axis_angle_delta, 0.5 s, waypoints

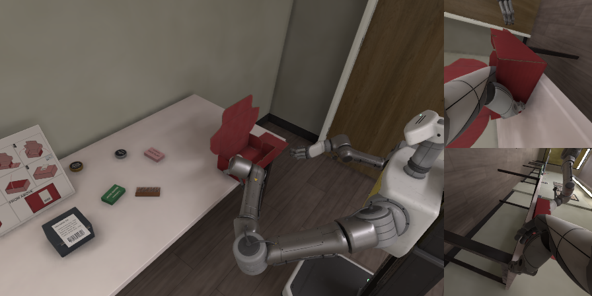R 527 -293 758, 90 -9 -42, 10 99 0, 51, tips 13 17 134, 25 84 135, 6 85 135, -11 85 131. L 697 114 801, 66 -2 -75, 5 100 2, 3, tips 17 -41 133, 19 -59 133, 6 -60 134, -11 -60 131. Base. Camera 182 1006 1748, 41 -66 -62, -81 -59 9

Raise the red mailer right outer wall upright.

right position: 4.0 -0.3 -1.6; rotation: -0.07 -1.00 -0.04 2.7; gripper: 5.2; thumb: 0.0 0.0 0.0; index: 0.0 0.0 0.0; middle: 0.0 0.0 0.0; ring: 0.0 0.0 0.0
left position: 0.3 0.1 -1.3; rotation: -0.87 0.31 0.39 0.3; gripper: 0.1; thumb: 0.6 -4.1 -2.3; index: 0.2 1.8 -0.8; middle: 0.0 0.9 -0.4; ring: 0.0 0.5 -0.2
base: 0.0 0.0 0.0
